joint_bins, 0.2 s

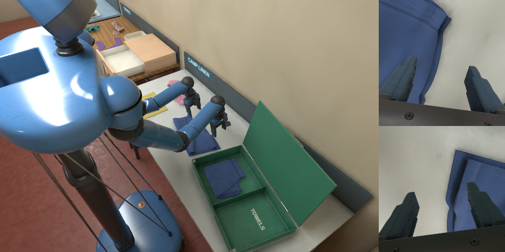R joints -18 32 68 -2 -95 -79, 615 -54 100, 9 -2 -100, -99 -12 -8, 70. L joints -3 22 83 3 -97 -79, 600 177 100, 14 -5 -99, 98 13 14, 70. Torso joints 731. Base. Camera -37 -791 1111, 37 61 -70, 83 -56 -4

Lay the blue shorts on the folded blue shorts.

125 131 127 129 124 103 191 126 119 144 127 122 156 190 128 128 128 128
